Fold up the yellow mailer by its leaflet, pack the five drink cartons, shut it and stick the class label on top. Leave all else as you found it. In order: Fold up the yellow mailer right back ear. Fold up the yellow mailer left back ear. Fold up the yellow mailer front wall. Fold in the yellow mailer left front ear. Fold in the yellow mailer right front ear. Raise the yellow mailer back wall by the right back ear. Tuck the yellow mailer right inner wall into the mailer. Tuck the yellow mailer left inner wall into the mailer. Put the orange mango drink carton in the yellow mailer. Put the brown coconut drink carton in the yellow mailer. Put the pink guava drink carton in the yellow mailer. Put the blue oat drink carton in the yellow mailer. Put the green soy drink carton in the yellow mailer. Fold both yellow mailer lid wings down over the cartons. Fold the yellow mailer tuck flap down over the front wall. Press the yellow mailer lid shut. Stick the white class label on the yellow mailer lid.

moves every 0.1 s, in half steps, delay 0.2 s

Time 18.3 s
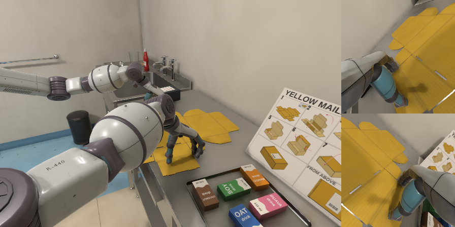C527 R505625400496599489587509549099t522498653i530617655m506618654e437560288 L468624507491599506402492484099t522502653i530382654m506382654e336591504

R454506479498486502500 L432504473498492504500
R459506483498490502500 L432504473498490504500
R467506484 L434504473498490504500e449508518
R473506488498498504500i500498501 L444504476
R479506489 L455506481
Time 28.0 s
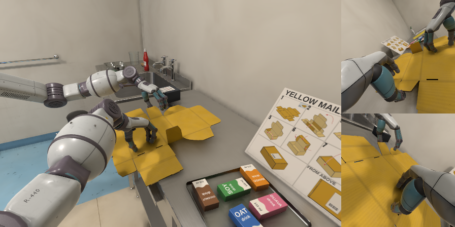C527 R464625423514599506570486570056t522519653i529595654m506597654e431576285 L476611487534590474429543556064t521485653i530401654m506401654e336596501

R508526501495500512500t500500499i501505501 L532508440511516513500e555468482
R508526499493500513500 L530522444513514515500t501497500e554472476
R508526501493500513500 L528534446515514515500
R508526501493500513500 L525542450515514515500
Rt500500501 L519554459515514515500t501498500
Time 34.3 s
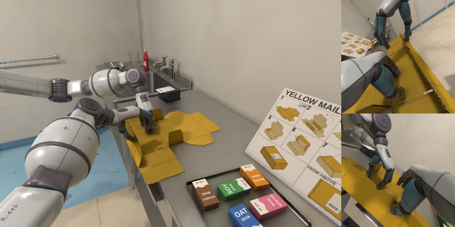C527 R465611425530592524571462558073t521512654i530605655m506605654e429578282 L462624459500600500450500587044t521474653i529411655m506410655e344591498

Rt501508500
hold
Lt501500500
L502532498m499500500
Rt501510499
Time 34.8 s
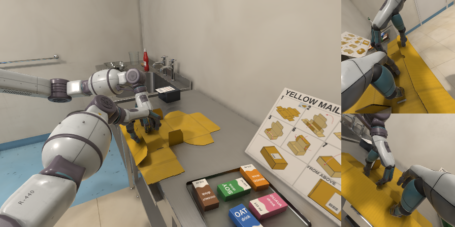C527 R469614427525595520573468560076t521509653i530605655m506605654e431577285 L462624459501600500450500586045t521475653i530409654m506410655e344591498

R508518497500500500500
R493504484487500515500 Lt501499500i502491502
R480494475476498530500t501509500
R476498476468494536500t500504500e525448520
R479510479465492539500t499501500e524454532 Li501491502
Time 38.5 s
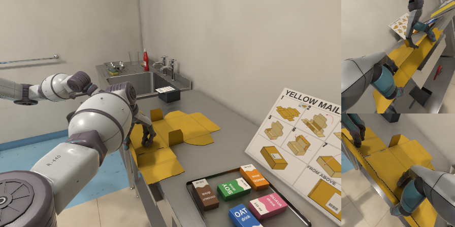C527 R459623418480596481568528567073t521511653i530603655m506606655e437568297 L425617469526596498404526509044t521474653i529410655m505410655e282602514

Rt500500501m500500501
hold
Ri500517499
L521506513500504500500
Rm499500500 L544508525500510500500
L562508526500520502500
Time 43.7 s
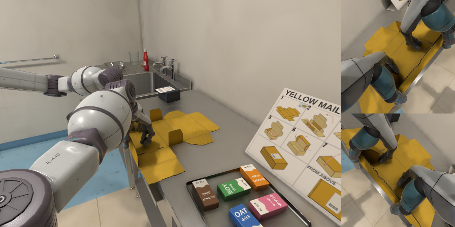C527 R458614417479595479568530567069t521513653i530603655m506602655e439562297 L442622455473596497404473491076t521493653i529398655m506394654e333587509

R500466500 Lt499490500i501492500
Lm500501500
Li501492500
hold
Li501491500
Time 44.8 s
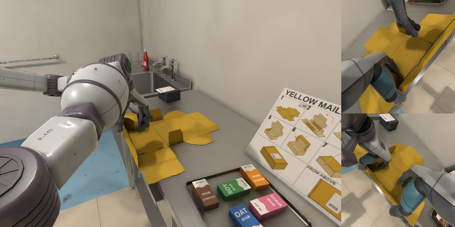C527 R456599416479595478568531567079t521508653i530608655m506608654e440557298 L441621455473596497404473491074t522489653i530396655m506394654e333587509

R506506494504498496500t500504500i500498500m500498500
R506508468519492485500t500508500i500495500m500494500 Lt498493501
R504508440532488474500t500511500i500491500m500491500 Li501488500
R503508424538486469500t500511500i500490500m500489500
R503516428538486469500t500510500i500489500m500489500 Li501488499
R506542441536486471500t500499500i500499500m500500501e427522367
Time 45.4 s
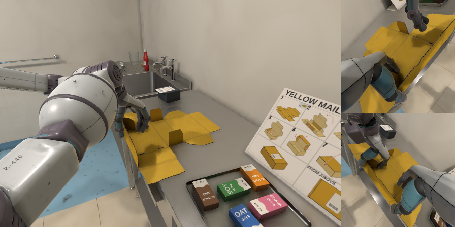C527 R457600406497600496565505576060t522518653i530599655m506599654e433560275 L442621455473596497404473491074t521489654i530395655m506394654e333587509

R511568457530488476500t500507499i500495499m500498499e431524395
R514590473521490485500t500499500i500497500m500498500e447534433 Lt500494500i502489500
R515590489514494493500t500503500i500495500m500495500e466536466
R512560497508498497500t500499500i500501500m500500501e483524487
R510522501t501512498i500493499m500497499 Lt500495500
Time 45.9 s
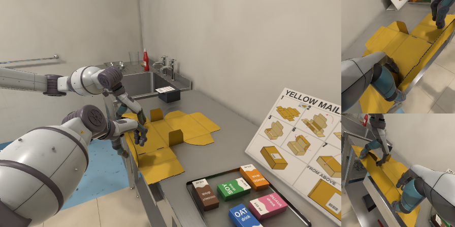C527 R460618397515597520556475579048t521524653i530591655m506592655e418568252 L442621455473596497404473491073t521488654i530395654m506394654e333587509

Rt500501500i500499500m500498500 Lt500496500
Rt500503500i500498500
Rt499496501i500502500
Ri500501500 Li501488500
Lt500497500
hold
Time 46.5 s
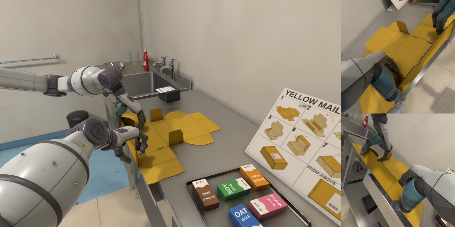C527 R460618397515597521556474579043t521526653i530590654m506590655e418569252 L442621455473596497404473491073t521488653i530395655m506394654e333587509

R512504503500496500500
R537506509500490500500
R555508518498482502500 Lt499497500
R558508534498472502500
R547504549500464500500 Lt499498499
R532500558500458500500
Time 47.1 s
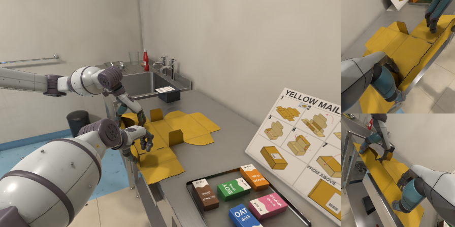C527 R468619401512597522545475586044t521525653i530590654m506590655e421566256 L442621455473596497404473491073t522488653i530395655m506394654e333587509

R518498563500456502500 Lt499498500i501487499
R502494564500454502500t500502500 Li501486499
R486492559500452502500t500503500
R472488554502450500500t501503500e522512561 Lt499498500
R461488547502448500500t502506500e518514559
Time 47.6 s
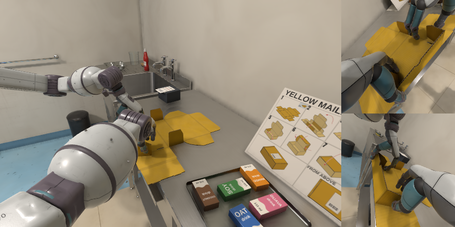C527 R470617416502597525507475597047t520522654i530590654m506590655e431565272 L442622455473596497404473491074t521490653i530396654m506394654e333587509

R452490537500450502500 Li502485499
R446496528498454502500t502505499
R443498516498460502500 Li502485500
R448500508498470502500 Lt499497501
R472504502498484502500
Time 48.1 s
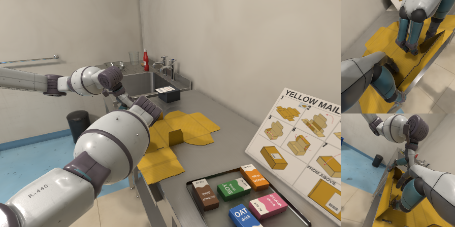C527 R456614425492597524465474590042t521528653i530590654m506590655e434569285 L442622455473596497404473491074t521490653i530396654m506394654e333587509

R490506503t502501500 Li501484499
Lt500497500i501486499
Rt501500501 Lt500493500i500499500m500502500
Rt501499501i502503501 Lt501487500i500506500m500504500
Lt501481500i499509500m500505500
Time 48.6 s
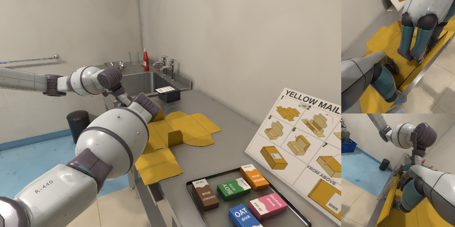C527 R452614425490597523459474588041t522528653i529588654m506590655e434570287 L442622455474596497404474491078t521493653i530395655m506395654e332587509

Rt501499500i502503501 Lt501486500i499506500m500503500
R502504500500500500500t500502500i501500501m500499500 Lt501492500i499502500m500499500
R532488496500514500500t500505500i501496500m500495500e501484488 Lt501495501i499500500
R572466491498532500500i500494500e505466480 Lt501498501i500499500m500497500
R591442486494536498500m500495500e509448481 Lt501498501i500498501
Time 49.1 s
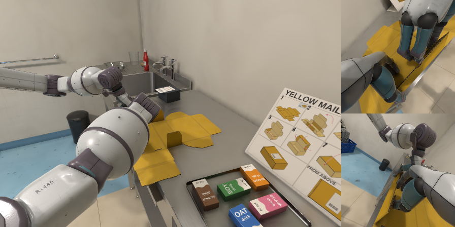C527 R454613425490597524463474589039t522529654i530588655m506589655e434569286 L442622455474596496404474492071t521490653i530399654m506398654e332587509

R587432482488530497500t500508498i500493498m500498499 Lt501498500m500498500
R593438490478510496500t499501500i500499500m500498500 Li500497500
R604460499470486498500 Lt501498500m500498500
R607486515472478504500e535458626
R602506527479484510500e525470635 Li500497501
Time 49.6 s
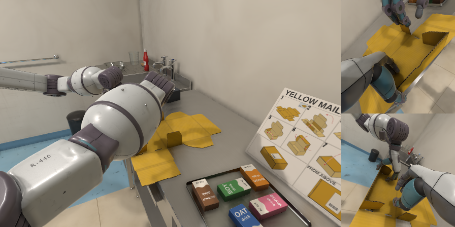C527 R482596421495600509474490596029t521534653i530583655m506583655e439555293 L442622455473596497404473491074t521492653i530399654m506396654e333587509

R590518530485488509500e515482633
R572518525488490507500e506486616
R558514520490494505500e501484602
R551514518492494505500e495484603 Lt500498501i500495501
R553514518492494505500e490478617
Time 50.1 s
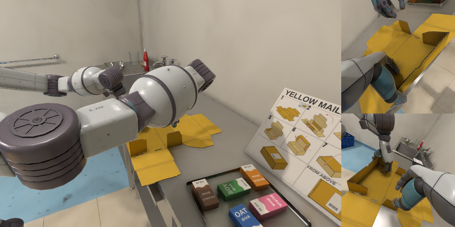C527 R499599426487599498466498594030t521533654i530583655m506583655e443549326 L442622455473596497404473491075t521493653i530399654m506396654e333587509

R539516515492496503500
Lt500496500i500496500
R506504504 L498524502t501492500i499498500m500500501
Lt500488500i499501500m500501500
Lt500491500i499500500
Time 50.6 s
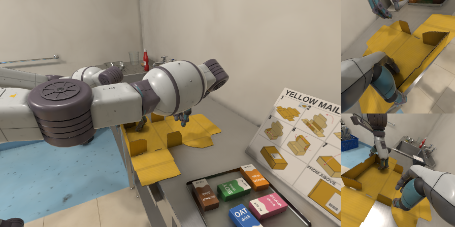C527 R506600429484599494463500593030t521533654i530583655m506583655e441546344 L442622455473596497404473491076t521494653i530399654m506396654e333587509

Lt500494500i500499500m500500501
Lt501496501i500498501
R502508502 Lt500498501i500497501m500499501
R502508502
Lt500497500m500498500
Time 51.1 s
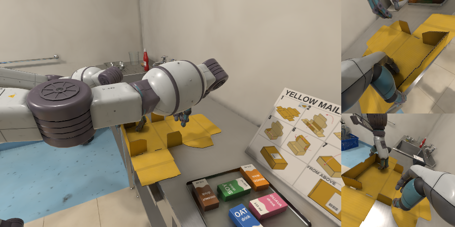C527 R506600429485599493463501593030t521533654i530583655m506583655e441546343 L442622455473596497404473491074t521493653i530399654m506397654e333587509

Lt500497500
Li500496500
R502510500t500503500i500497500m500498500 Lt500498500
R498536494500504502500t500506500i500494500m500495500
R491564487500506502500i500494500m500495500 Li500496501
R489578483500506500500t500506500i500493500m500495500
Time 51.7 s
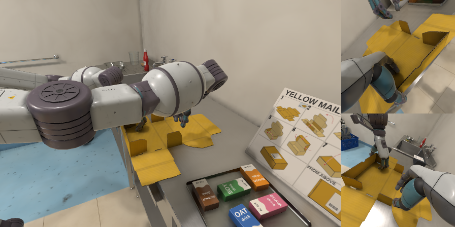C527 R505605428484599493465501594022t521537654i530579655m506580655e441548341 L442622455473596497404473491075t521494653i530399654m506396654e333587509

R489568485500506500500t500505500i500493500m500495500
R493542492t500505500i500493500m500495500
Rt500505500i500493500m500495500
Rt500506500i500493500m500495500
Rt500506500m500495500
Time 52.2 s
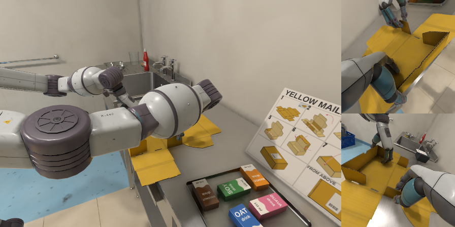C527 R503616425484599494468501595008t521544654i530570655m506573655e441556332 L442622455473596497404473491076t521494653i530400654m506396654e333587509

Rt500506500i500496499m500494500
Rt500500499m500494500
Rt501508497i500492497m500498498
Rt502519493i499486495m500496497
Rt503530488i499481492m500494495
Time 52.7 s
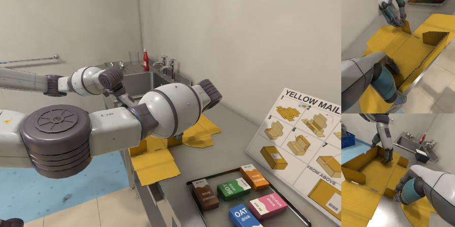C527 R503616425484599494468501595000t521546654i530565655m506567655e441556333 L442622455473596497404473491076t521494653i530400654m506396654e333587509

Rt503530488i499481492
Ri499480491m501493496
hold
R502504502500500500500
hold
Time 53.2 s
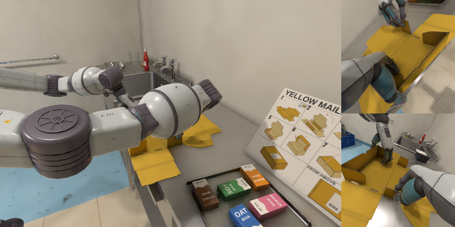C527 R503616425484599494468501595000t522548653i531565655m506567654e441557333 L442622455473596497404473491076t521494653i530400654m506396654e333587509

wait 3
R504502502
R504502500
hold
hold
R502502502502500498500
R496496504507498481500e506494445
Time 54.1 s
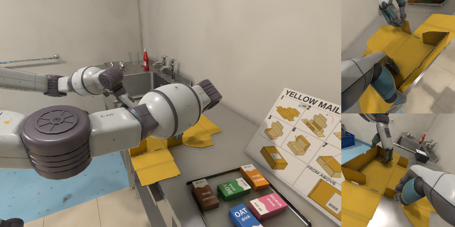C527 R503616425484599494468500595000t521548653i530565655m506567654e441557332 L442622455473596497404473491076t521494653i530400654m506396654e333587509

R488488505512494465500
R478484500515492457500
R472488494519494453500
R465490488520496448500
R459494483522498446500e479504367
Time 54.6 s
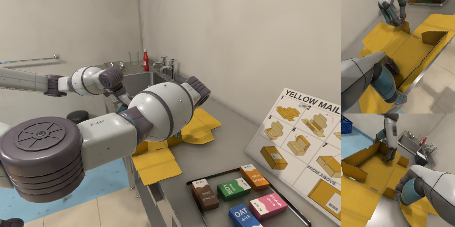C527 R500613425510599502465501594000t521548653i530565655m506567653e442557309 L442622455473596497404473491076t522494653i530399654m506396654e333587509

R455498481524498444500e473504376
R450504479522498446500
R451512481519500453500
R453520489513508463500t504529488m500495498
R456524497510516473500e472560466
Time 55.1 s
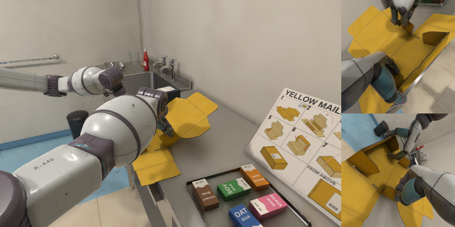C527 R491611421556581520465501594000t521548653i530565655m506566653e435559280 L442622455473596497404473491076t521494653i530400654m506396654e333587509

R460530505506524477500e467596492
R465534510505534480500e469610516
R469536512503536484500m500493497
R476540508503526486500
R488540503501514490500
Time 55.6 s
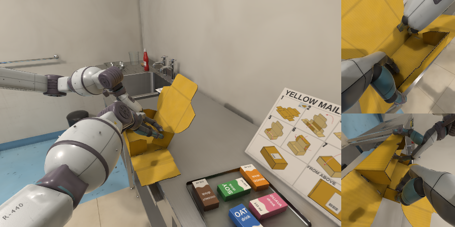C527 R481613421577563511485500599000t518549653i530565655m506567654e428580279 L442622455473596497404473491076t521494653i530399654m506396654e333587509

R496536500
hold
R508524499
hold
R508524497
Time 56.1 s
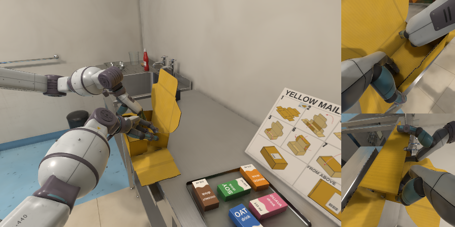C527 R477616421582557505494499600000t517549653i530565655m505567653e426586280 L442622455473596497404473491076t521493653i530399654m506395654e333587508

R503528490498496502500
R501532486
R503530490496496504500
hold
R510522499
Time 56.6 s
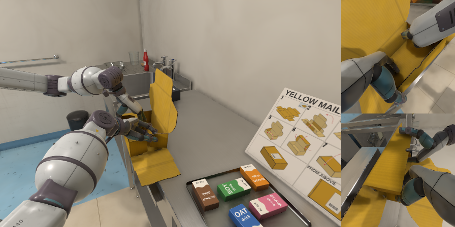C527 R476617420582556507492499600000t517549653i530565655m505567653e425586278 L442622455473596497404473491076t521493653i530399654m506395654e333587509

R510522499498502504500
hold
hold
L498500502501506510500
L494474502501510510500i500495500m499498500
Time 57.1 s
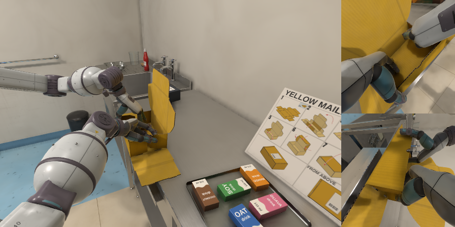C527 R476618419582557507491499600000t517549653i530565655m505567653e425586277 L442622455473596497404473491075t521493653i530399654m506395654e333587509

L494440500500508506500i500496500m499498500
L492414497500504504500m500497500
L490404495
L489410493e519456509
L496444496
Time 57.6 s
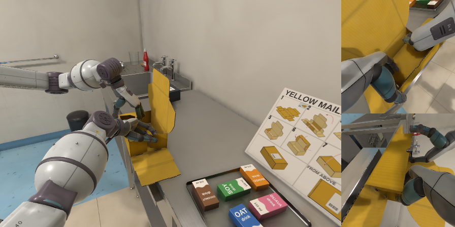C527 R476618420582557507491499600000t517549653i530565655m505567653e425586277 L439607455470595499405470496079t521492653i530393654m506393654e336580510

L502482500
hold
hold
hold
L505494514479494487500t500497500i500502500m500502500
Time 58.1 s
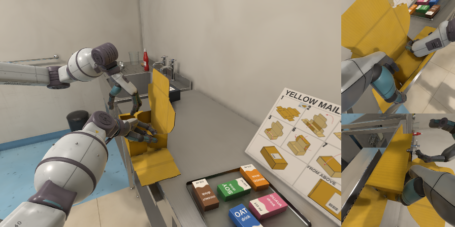C527 R476618420582557507491499600000t517549653i530565655m505567653e425585277 L437597454469595499405469496079t521492653i530393654m506392654e338576511

L506484528458486473500t500494500i500506500m500505500
L502484536450482467500t500491500i500509500m500508500
L502486534448484468500t500489500i500511500m500510500
L504486530448484468500t500489500i500511500m500511500
L506488528448482468500t500491500i500505500m500510500
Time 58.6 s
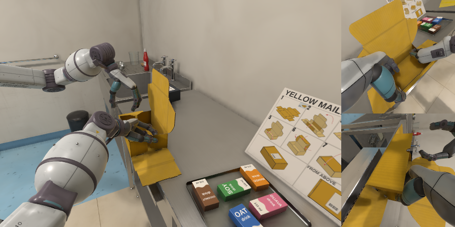C527 R477618420582557507491500600000t517549653i530566655m505567653e425585277 L439593458489595470401486494065t521485653i530400654m506398654e320586516

L506492528448482468500t500498500i500505500m500504500
L506498524446484468500t500498500m500503500
L505512518446488468500t500500499i500502500m500501500
L507526510445492466500t501490499i500506499m500504500
L510536503447492466500t500499500i500501500m500501500
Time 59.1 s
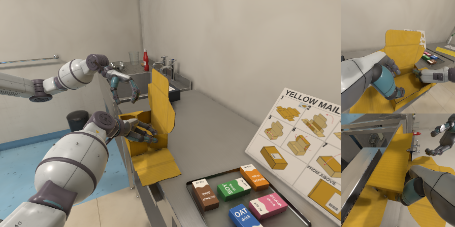C527 R477618420582557507491499600000t517549653i530565655m505567653e425585277 L441589463521569431402510480046t521476653i530409655m506409654e298602512

L512542501447492466500t500495500i500504500m500502500
L510556501454494471500t499503501i500497501m500499501
L508570501462494477500i500498500m500499500
L508550499477496486500
L506524500
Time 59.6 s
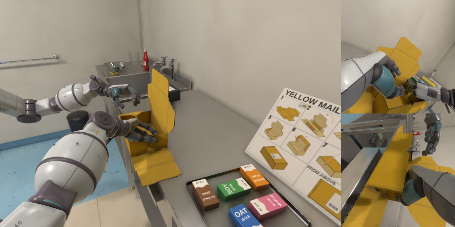C527 R477618420582557507491499600000t517549653i530566655m505567653e425585277 L443597463539525411409526467040t521472653i530412655m506411655e290628489

L504504502t500501500
hold
hold
hold
hold
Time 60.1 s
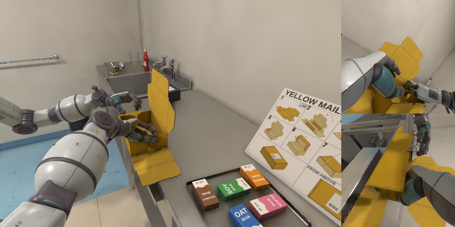C527 R477618420582557507491499600000t517549653i530565655m505567653e425585277 L444600463541517411411528464043t521474653i530410654m506410654e290631485

L502502500
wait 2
L504504500
hold
L514510505496500506500
L531520514493500515500
R508520495498496504500 L535528516493500517500
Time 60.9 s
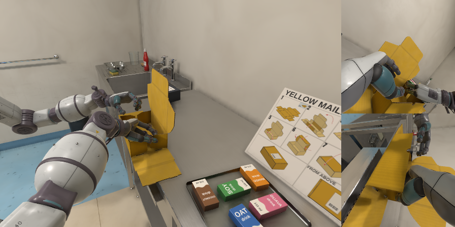C527 R476618419582557507491499600000t517549653i530566655m505567653e425585277 L444601463541517410411526464043t521474653i530410654m506410654e291631485

R507520489498488504500 L527532512497500512500
R507520483498484504500 L515532507499500508500
R509518481498482504500 L506528502498500506500
R509518481496482504500 L504522500
R507516481496482502500 L504518500
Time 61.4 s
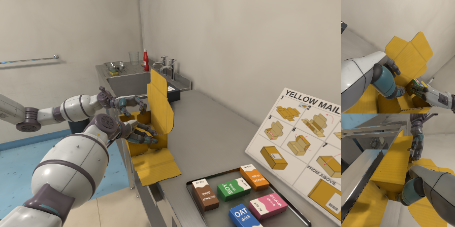C527 R476618417581557516481499598000t518549653i530566655m505567653e424581272 L449607465539517409408516463043t523473653i530410654m506410654e295629487

R507514485498486504500
R506514494 Lt496503500m498499501
R504514498498498504500 Lt495503500
Lt494504500
Lm497498500
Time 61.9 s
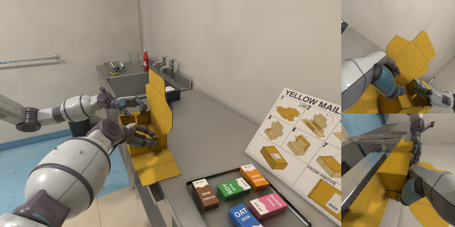C527 R477618415579557524471500596000t517549653i530565655m505567653e424576267 L450608465539518410408516463041t525472653i530410654m507412654e295629487

Lt493504499
R504512500t503515495i500489496m501496498 Lt493505499m497497500
R504510500t500499500i500499500m500499500 Lt493505499
Ri500501500m500501500 Lt493505500m498496501
R504512502 Lt492506500
R500498500t501501500i500501500m500501500 Lm498496501
